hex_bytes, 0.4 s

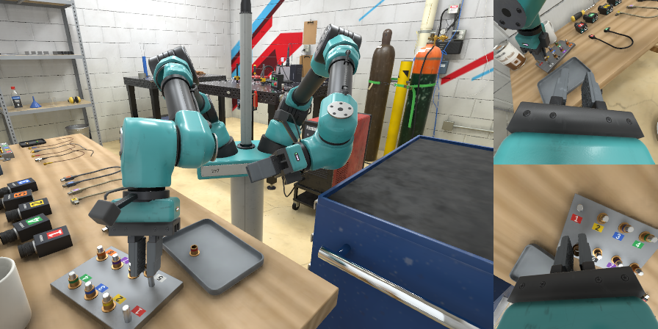R -157 308 353, 0 91 -40, -100 0 -2, 13. L 16 241 564, -94 23 -26, -12 49 86, 25. Camera 1250, 0 37 93, 100 0 0

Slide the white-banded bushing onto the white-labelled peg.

7C17FF89E800800800FFF800800800800800800BCB
